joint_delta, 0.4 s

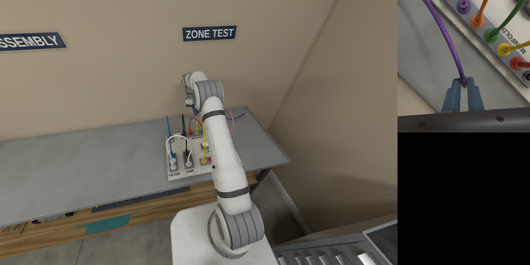R joints -2 51 61 -10 77 135, 722 -15 114, -13 -17 -98, -77 64 -1, 10. Torso joints 462. Base. Head -13 46. Camera 3 133 675, 68 -16 -72, -22 -97 0

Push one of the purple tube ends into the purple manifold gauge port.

R526541441410708615490 B500500500
